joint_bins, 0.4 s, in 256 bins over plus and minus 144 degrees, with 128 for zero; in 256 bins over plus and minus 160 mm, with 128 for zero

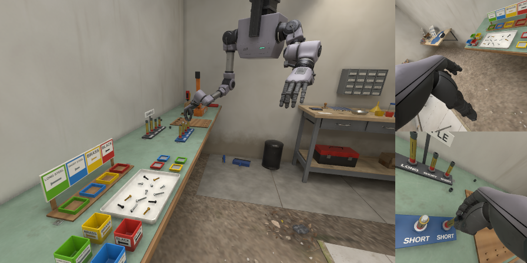R joints -9 1 83 -36 -76 99, 332 -384 91, 1 1 -100, 2 -100 -1, 12, tips 15 32 125, 22 60 126, 5 59 125, -12 41 59, -27 39 54. L joints 24 25 91 25 -79 1, 592 425 353, 0 0 -100, -100 0 0, 96, tips 15 12 123, 26 -105 124, 5 -106 125, -16 -106 122, -40 -102 103. Torso joints 717. Base. Camera 1387 642 464, -72 -63 -31, -66 75 2

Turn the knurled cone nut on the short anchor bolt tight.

140 130 117 141 107 160 0 128 130 127 128 128 128 128 128 128 128 128 128 128 128 127 128 128 128 128 128 128 255 128 128 128 128 128 128 128 128 128 128 128 128 128 128 128 128 128 128 128
